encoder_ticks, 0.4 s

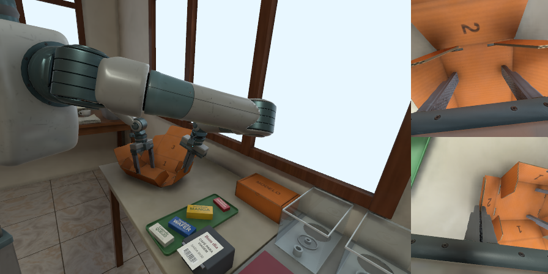R joints 75 50 -98 106 85 -58 57, 559 -211 98, 2 31 -95, 5 95 31, 2. L joints 82 20 -120 92 84 -48 -18, 573 50 16, -1 -17 -99, 100 -5 0, 100. Torso joints 773. Base. Camera -207 -639 556, 87 38 -31, 42 -91 7
2902,2619,929,3252,3012,1389,2701,2,2984,2277,679,3092,3001,1499,1838,100,773,0,0,2048

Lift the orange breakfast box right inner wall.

2991,2464,891,3266,2956,1199,2897,0,2971,2276,676,3082,2993,1509,1838,100,772,0,0,2048
